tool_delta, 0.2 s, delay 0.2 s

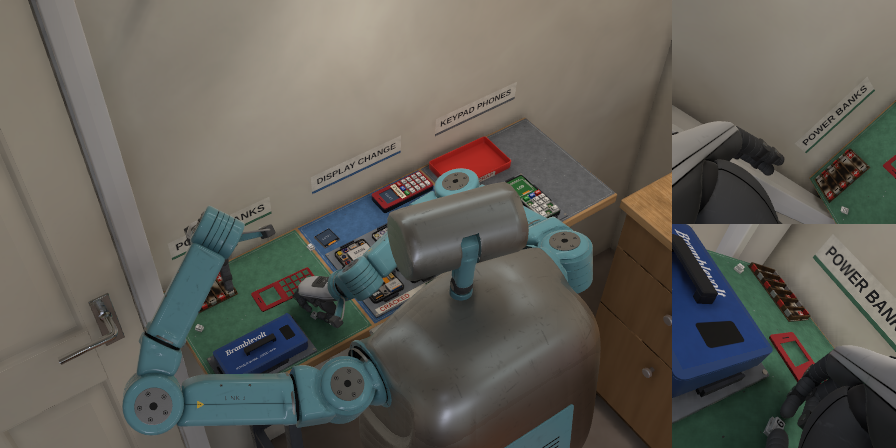R -107 1547 1131, -4 100 3, -81 -5 59, 6, tips 18 32 106, 18 62 108, 6 43 74. L -272 1227 1014, 0 100 0, 53 0 -85, 96, tips 15 12 123, 21 -106 124, 4 -106 125. Base. Camera 1551, -3 74 67, 100 4 0

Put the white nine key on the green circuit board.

R500500500500500500494t500505500i500495500m500500500 L500500500 B500500500
